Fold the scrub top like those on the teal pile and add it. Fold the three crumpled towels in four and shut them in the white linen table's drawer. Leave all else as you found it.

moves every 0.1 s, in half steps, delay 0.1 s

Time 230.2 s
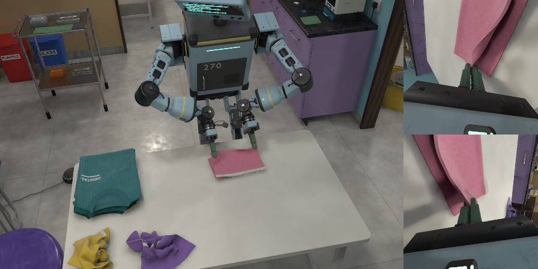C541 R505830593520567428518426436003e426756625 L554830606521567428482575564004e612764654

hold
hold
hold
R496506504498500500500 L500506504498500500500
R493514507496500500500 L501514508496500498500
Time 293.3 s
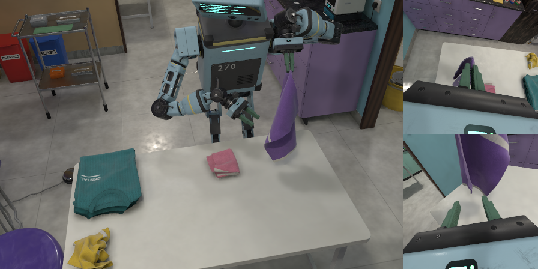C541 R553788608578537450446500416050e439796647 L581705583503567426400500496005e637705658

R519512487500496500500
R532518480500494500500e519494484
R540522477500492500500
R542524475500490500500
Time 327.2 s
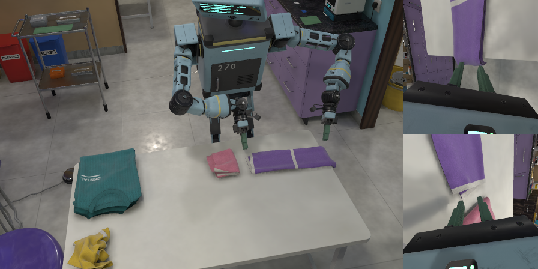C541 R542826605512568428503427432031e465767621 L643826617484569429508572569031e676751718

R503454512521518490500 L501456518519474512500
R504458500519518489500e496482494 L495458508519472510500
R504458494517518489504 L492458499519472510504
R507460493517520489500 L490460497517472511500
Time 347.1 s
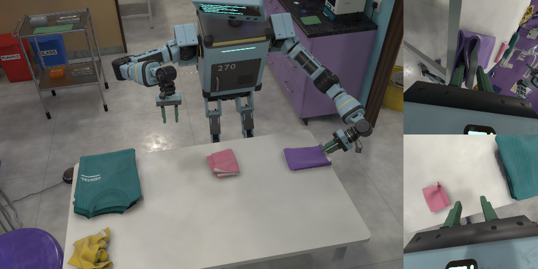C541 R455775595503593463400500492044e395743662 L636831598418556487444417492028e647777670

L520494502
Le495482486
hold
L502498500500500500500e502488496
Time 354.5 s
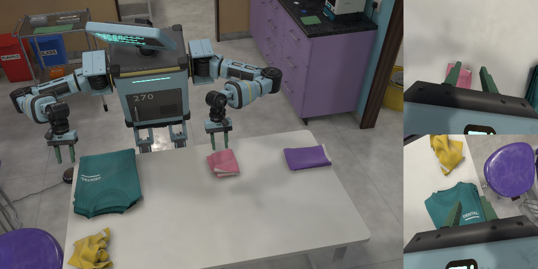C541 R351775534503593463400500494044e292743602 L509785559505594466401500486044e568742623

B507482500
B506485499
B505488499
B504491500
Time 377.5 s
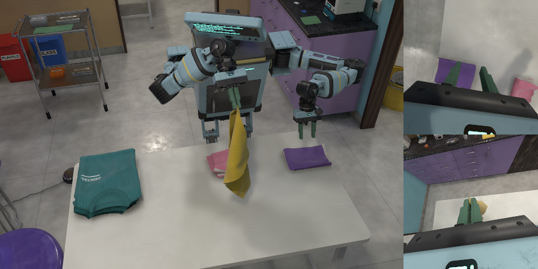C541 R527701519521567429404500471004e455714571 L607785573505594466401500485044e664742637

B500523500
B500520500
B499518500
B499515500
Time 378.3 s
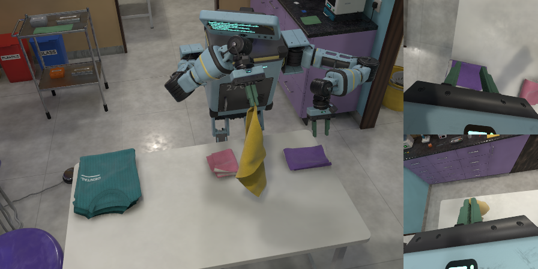C541 R541701522521567429404500471004e471714574 L622785576505594466401500485044e680742640

hold
hold
hold
hold
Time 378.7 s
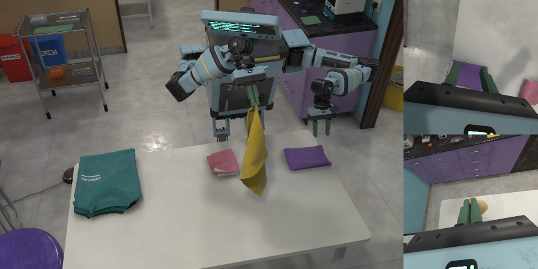C541 R541701522521567429404500471004e472714574 L622785576505594466401500485044e681742640

hold
hold
hold
hold
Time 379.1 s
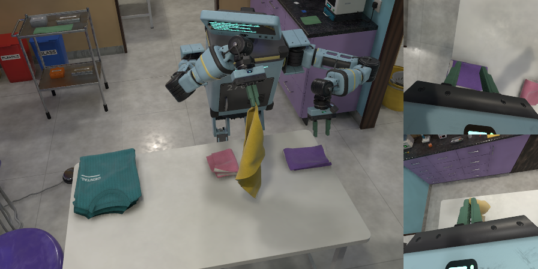C541 R541701522521567429404500471004e472714574 L622785576505594466401500485044e681742640

hold
hold
hold
hold
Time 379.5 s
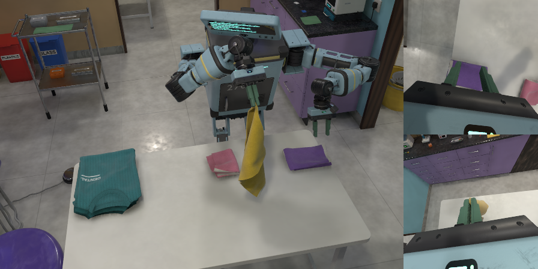C541 R541701522521567429404500471004e472714574 L622785576505594466401500485044e681742640

hold
hold
hold
hold
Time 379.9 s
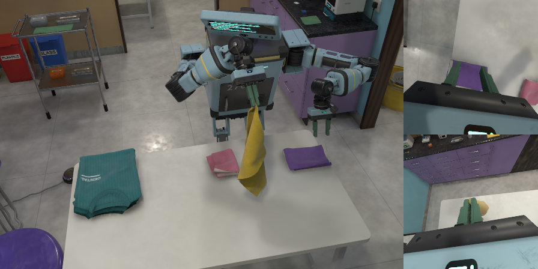C541 R541701522521567429404500471004e472714574 L622785576505594466401500485044e681742640

hold
hold
hold
hold
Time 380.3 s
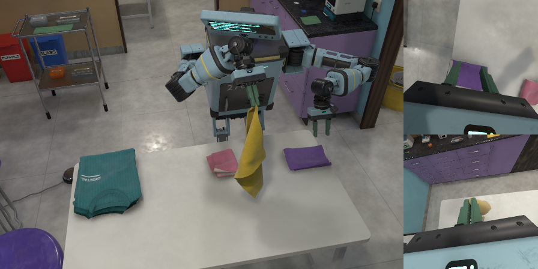C541 R541701522521567429404500471004e472714574 L622785576505594466401500485044e681742640

hold
hold
hold
hold
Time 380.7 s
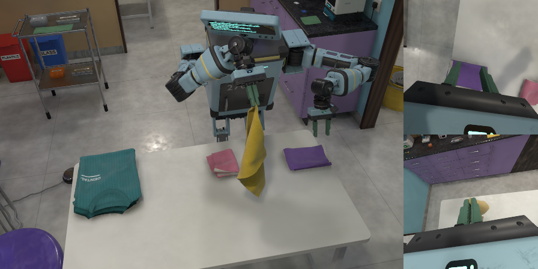C541 R541701522521567429404500471004e472714574 L622785576505594466401500485044e681742640

hold
hold
hold
hold
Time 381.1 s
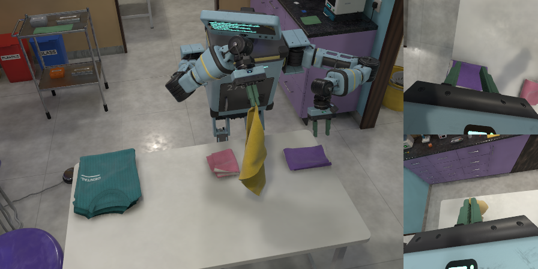C541 R541701522521567429404500471004e472714574 L622785576505594466401500485044e681742640

hold
hold
hold
hold
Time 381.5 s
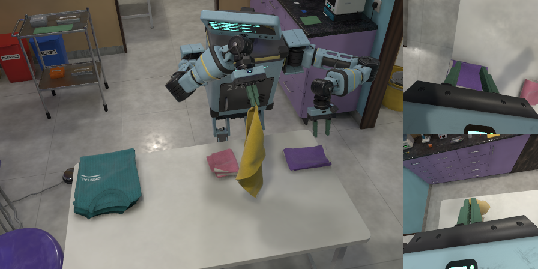C541 R541701522521567429404500471004e472714574 L622785576505594466401500485044e681742640

hold
hold
hold
hold
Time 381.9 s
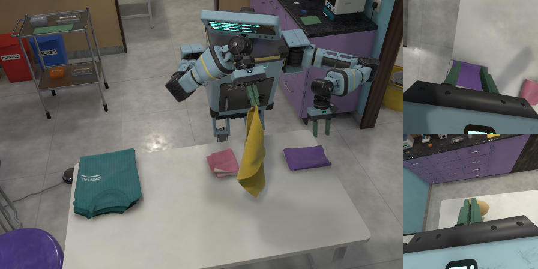C541 R541701522521567429404500471004e472714574 L622785576505594466401500485044e681742640

hold
hold
hold
hold
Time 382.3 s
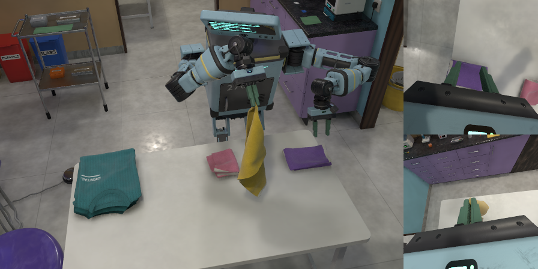C541 R541701522521567429404500471004e472714574 L622785576505594466401500485044e681742640

hold
hold
hold
hold
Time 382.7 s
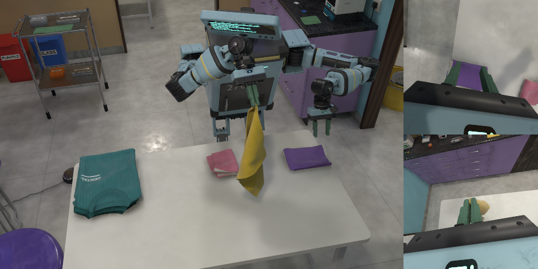C541 R541701522521567429404500471004e472714574 L622785576505594466401500485044e681742640

hold
hold
hold
hold
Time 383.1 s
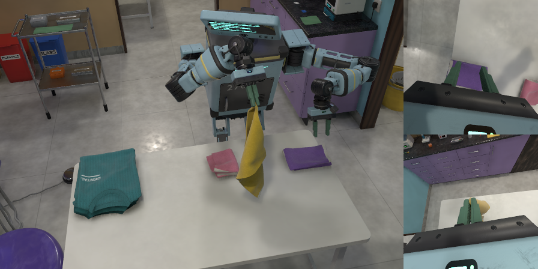C541 R541701522521567429404500471004e472714574 L622785576505594466401500485044e681742640

hold
hold
hold
hold
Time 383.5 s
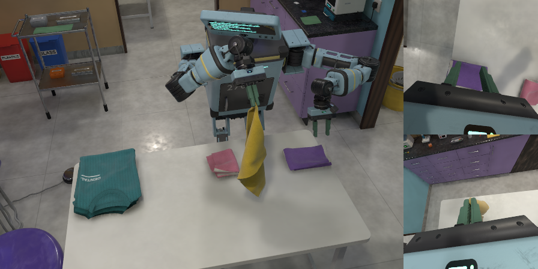C541 R541701522521567429404500471004e472714574 L622785576505594466401500485044e681742640

hold
hold
hold
hold
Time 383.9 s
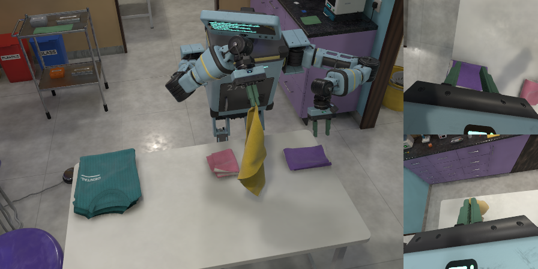C541 R541701522521567429404500471004e472714574 L622785576505594466401500485044e681742640

hold
hold
hold
hold
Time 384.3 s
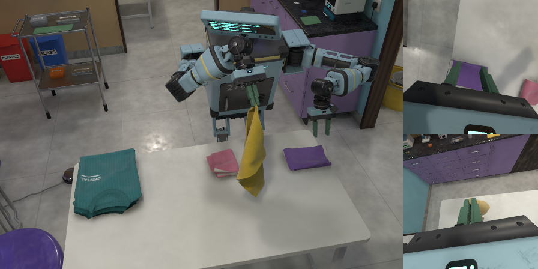C541 R541701522521567429404500471004e472714574 L622785576505594466401500485044e681742640

hold
hold
hold
hold
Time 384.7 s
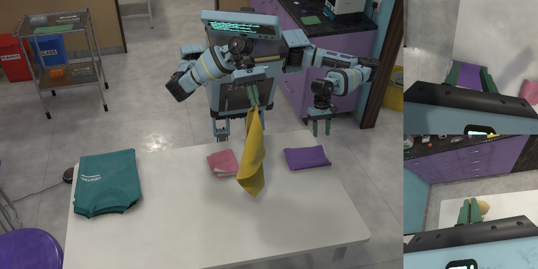C541 R541701522521567429404500471004e472714574 L622785576505594466401500485044e681742640

hold
hold
hold
hold
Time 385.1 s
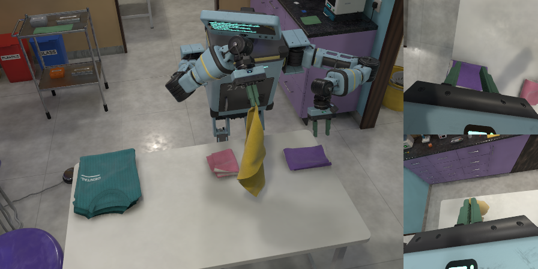C541 R541701522521567429404500471004e472714574 L622785576505594466401500485044e681742640

hold
hold
hold
hold
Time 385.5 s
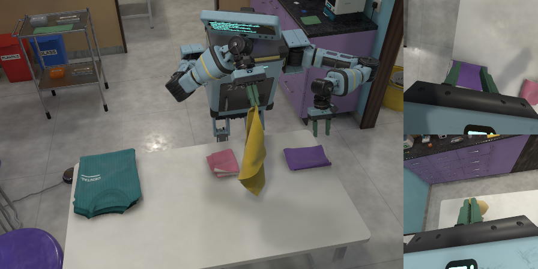C541 R541701522521567429404500471004e472714574 L622785576505594466401500485044e681742640

hold
hold
hold
hold
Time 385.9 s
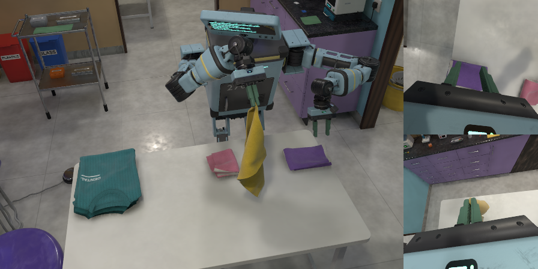C541 R541701522521567429404500471004e472714574 L622785576505594466401500485044e681742640

hold
hold
hold
hold
L494494496496506502500
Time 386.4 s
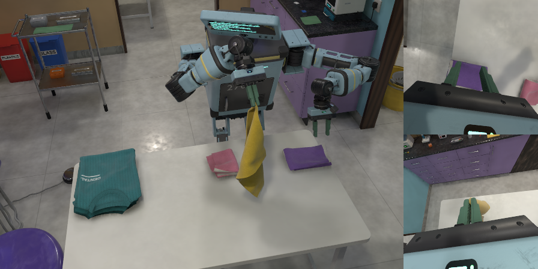C541 R541701522521567429404500471004e472714574 L622785576505594466401500485044e681742640

L487486493490512501505
L481478488484518503500
L475470484480522502503
L473468482478526502500
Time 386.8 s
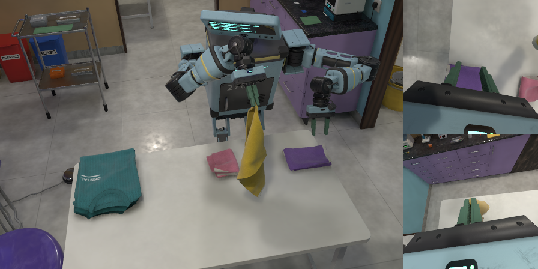C541 R541701522521567429404500471004e472714574 L619782574500591458400498495044e681742641

L471468482478526504504
L471468484478526504500
L471468484476526504500
L471468484476526504500
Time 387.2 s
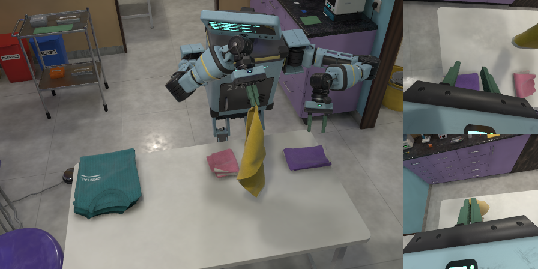C541 R541701522521567429404500471004e472714574 L614775571491583446401497513048e682741643

L471468486478526504500
L469468483478526504500
L467470481479526506505
L463472481479526510500
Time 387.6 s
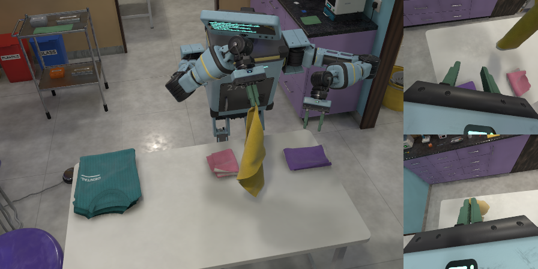C541 R541701522521567429404500471004e472714574 L607768567475571434406499534049e683742645

L462474479481526513497
L462474479483526513500
L462474479483528515500e498502498
L461474481481528514500e498502498
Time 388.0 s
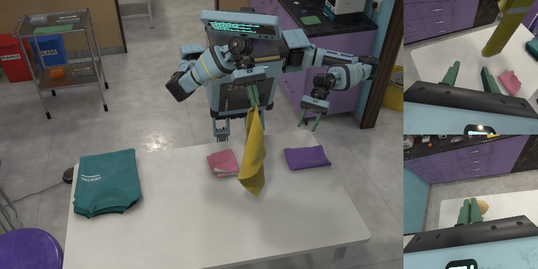C541 R541701522521567429404500471004e472714574 L599762562457559432415498552050e683743645

L463474481481526514500
L461476483483526515500
L463476481483526513500
L471478486485522511500
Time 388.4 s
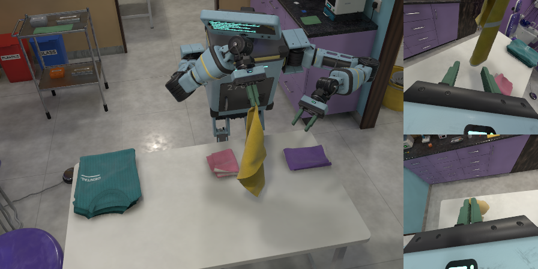C541 R541701522521567429404500471004e472714574 L591757558440546435425498567050e682744643

L479484490489514507500
L488492495494508504500
hold
L500500500500500502500
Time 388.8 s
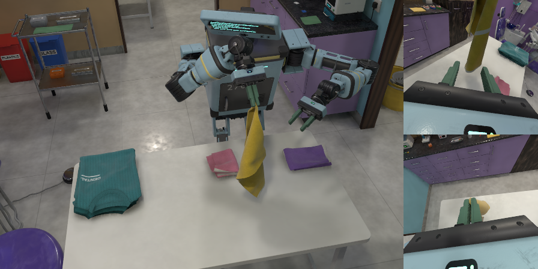C541 R541701522521567429404500471004e472714574 L587753555430538439434500575050e681746641

hold
hold
hold
hold
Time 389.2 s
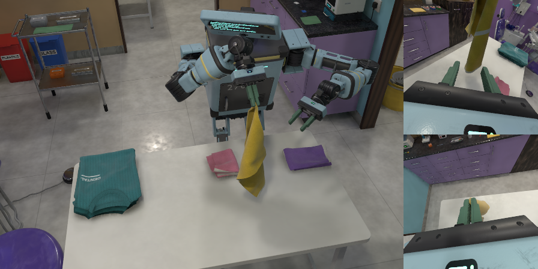C541 R541701522521567429404500471004e472714574 L587753555430537439434500575050e681746641

hold
hold
L495500488500504500500
L488498473500508500503
L479498456500512500500
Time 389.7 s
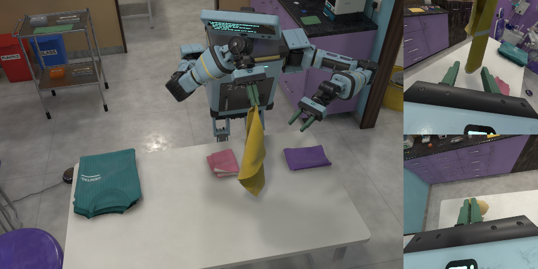C541 R541701523521567429404500471004e472714574 L586753555430537439435500576050e680746640

L474498446500514500495
L473498440500516500500
L473498440500516500500
L473498440500516500500
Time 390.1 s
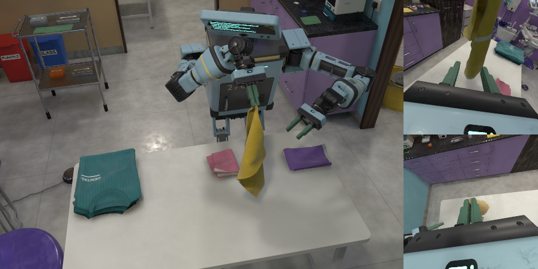C541 R541701522521567429404500471004e472714574 L581753542423537448444500583048e674748629

L475496442500514500500
L480496452500512500500e460504455
L487498465500508500500e471500468
L493500481500504500503e483500483
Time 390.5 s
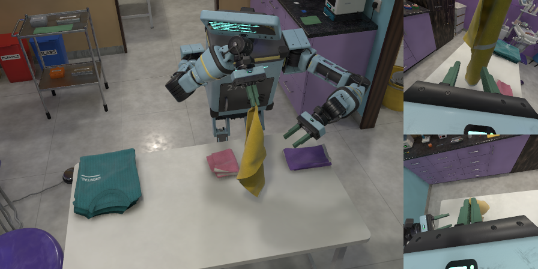C541 R541701522521567429404500471004e472714574 L576752531418537457453500588048e664751617

hold
L500500500498500500496
hold
L500500500500500500500
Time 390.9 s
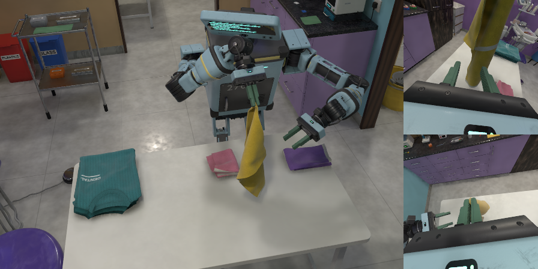C541 R541701523521567429404500471004e472714574 L576752529418537457454500589047e662751615

hold
hold
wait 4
L490500495500494500503
L481502490500488500497
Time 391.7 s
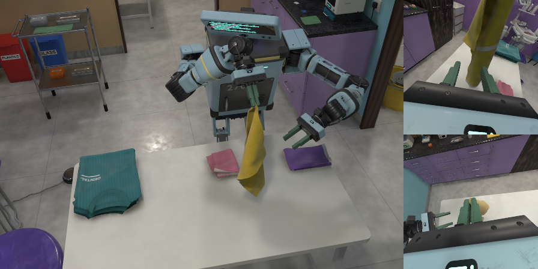C541 R541701522521567429404500471004e472714574 L576752529418537457454500589047e662751615

L467502487500484500500
L457500484500478498500
L453500484500476498500
L453500484500476500496
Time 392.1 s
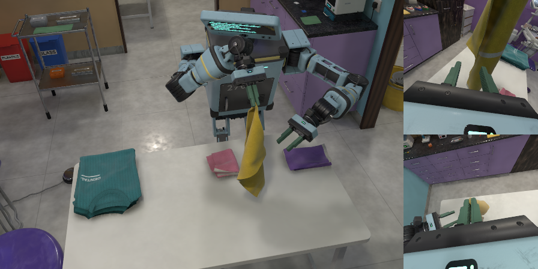C541 R541701522521567429404500471004e472714574 L568752526425538446442500581044e660747612

L455502482500476500500e474470478
L455500482500476500500e468480475
L461500483500482502500e466498477
L467506481500488502500e468510479
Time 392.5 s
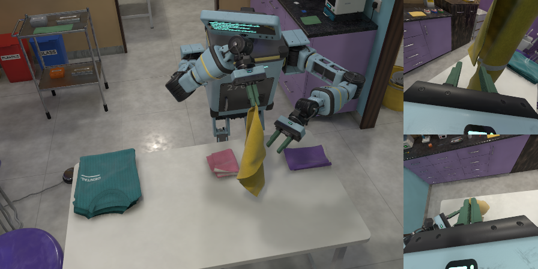C541 R541701522521567429404500471004e472714574 L560753522434538436431500572040e654741607

L476508480500492500500
L480514478
L482510478
L482512480
